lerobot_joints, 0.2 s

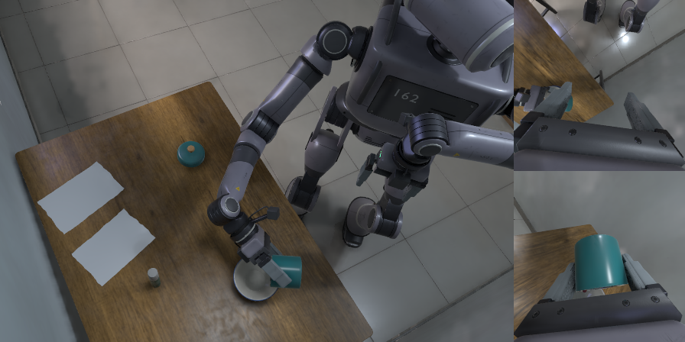R joints 39 24 -12 67 -92 77 -122, 589 -193 110, 32 86 -40, 67 9 74, 78. L joints 118 -3 -91 71 117 -97 76, 400 -54 318, 0 0 -100, 0 100 0, 94. Torso joints 314. Camera 920 -289 1146, -48 -4 -88, -30 95 12
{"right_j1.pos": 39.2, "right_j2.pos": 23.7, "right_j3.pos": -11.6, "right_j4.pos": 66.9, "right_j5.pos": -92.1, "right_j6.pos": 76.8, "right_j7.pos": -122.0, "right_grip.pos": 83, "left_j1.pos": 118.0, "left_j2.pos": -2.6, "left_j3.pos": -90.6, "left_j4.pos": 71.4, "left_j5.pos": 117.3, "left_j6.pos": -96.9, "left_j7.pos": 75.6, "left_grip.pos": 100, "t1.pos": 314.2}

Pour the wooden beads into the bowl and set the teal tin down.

{"right_j1.pos": 39.0, "right_j2.pos": 22.8, "right_j3.pos": -9.7, "right_j4.pos": 63.5, "right_j5.pos": -88.5, "right_j6.pos": 77.8, "right_j7.pos": -123.9, "right_grip.pos": 73, "left_j1.pos": 118.0, "left_j2.pos": -2.6, "left_j3.pos": -90.6, "left_j4.pos": 71.5, "left_j5.pos": 117.3, "left_j6.pos": -96.8, "left_j7.pos": 75.6, "left_grip.pos": 100, "t1.pos": 314.3}
